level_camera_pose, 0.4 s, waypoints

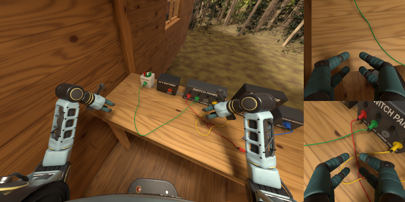R 312 450 326, -20 87 46, 92 0 40, 20, tips 19 -18 131, 19 18 131, -19 18 131, -19 -18 131. L -243 453 369, 27 87 42, 85 0 -53, 20, tips 19 18 131, 19 -18 131, -19 -18 131, -19 18 131. Base. Camera 566, 0 74 67, 100 0 0
R578613332480587546592500540020t500500500i500500500m500500500r500500500 L439613342527587542585500447020t500500500i500500500m500500500r500500500 B500500500

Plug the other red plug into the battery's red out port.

R579613332480586546592500540020m500501500 L440613342526587542585500447019 B486431412
